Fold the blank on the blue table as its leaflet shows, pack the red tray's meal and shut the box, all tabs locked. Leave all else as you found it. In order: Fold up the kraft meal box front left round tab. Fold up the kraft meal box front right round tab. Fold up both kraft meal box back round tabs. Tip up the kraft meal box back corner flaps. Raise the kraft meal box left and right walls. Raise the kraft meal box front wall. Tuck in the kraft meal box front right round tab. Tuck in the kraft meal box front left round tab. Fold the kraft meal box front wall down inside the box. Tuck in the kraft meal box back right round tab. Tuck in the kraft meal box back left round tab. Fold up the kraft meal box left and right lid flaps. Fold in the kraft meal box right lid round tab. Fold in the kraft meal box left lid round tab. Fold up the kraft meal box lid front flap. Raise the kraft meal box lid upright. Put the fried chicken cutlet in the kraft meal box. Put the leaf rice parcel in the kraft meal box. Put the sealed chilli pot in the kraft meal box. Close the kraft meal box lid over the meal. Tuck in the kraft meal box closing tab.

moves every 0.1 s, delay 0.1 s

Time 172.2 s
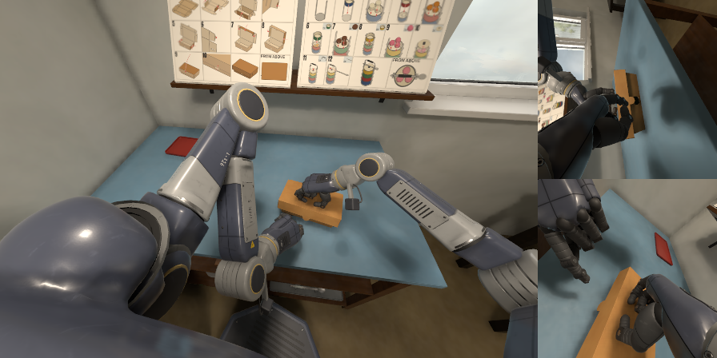C548 R537629339499600502408498538010t518529607i518565608m506543574r490540566l479539559e608585269 L510626316482567572403501475000t533422595i529390621m505460564r490463558l478462555e488548337 E527548

R500508499499500500500 L505507503508510512500
R500506499t500500499 L506506504508510512500e516492490
R499504498 L507506505509510512500e516494490
R499503499 L509505505509510513500e508498495
R500503499 L509505506508509513500e501500500
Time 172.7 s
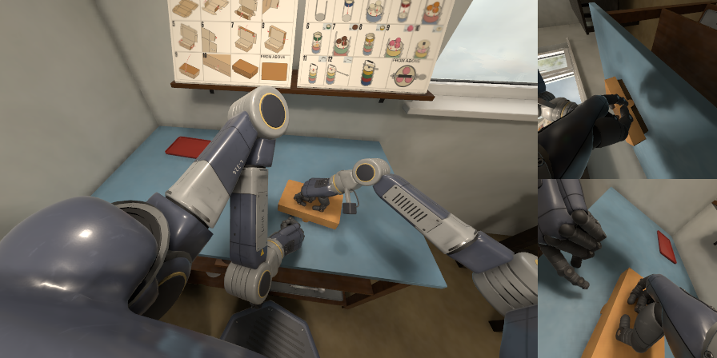C548 R536633338498600500407499538010t518530606i518565607m506543574r490540566l479539559e607587269 L513630319483550585402481492000t533422595i529390621m505460564r490463558l478462555e498547332 E527548

Rt500500501i500500501 L508503509508509512500e495501503
L508502510508510512500e493499504
Ri500499501 L508500510508510512500e494495503
L508498509507510511500e492495503
Rt500499501 L506499508505506507500e490498506
